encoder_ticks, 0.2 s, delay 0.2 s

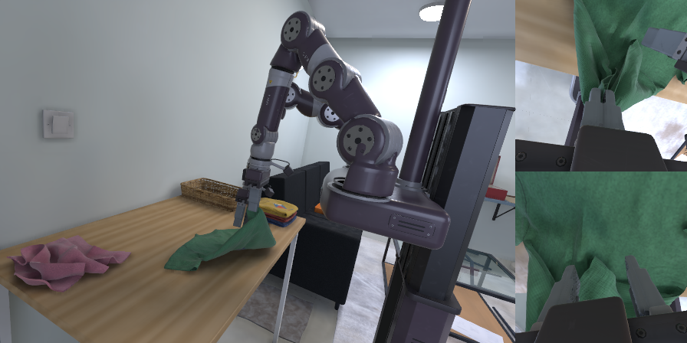R joints -15 63 0 108 75 21 -51, 414 -15 94, -4 34 -94, -14 -93 -33, 56. L joints -22 42 -9 137 -1 10 28, 343 76 205, 0 0 -100, 9 -100 0, 4. Torso joints 813. Base. Camera 69 758 463, 37 -91 -19, -91 -40 14
1875,2769,2046,3279,2906,2281,1466,56,1798,2524,1944,3610,2039,2160,2363,4,813,0,0,2048

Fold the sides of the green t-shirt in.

1836,2884,1982,3170,2649,2325,1767,56,1798,2523,1944,3611,2042,2160,2359,4,813,0,0,2048
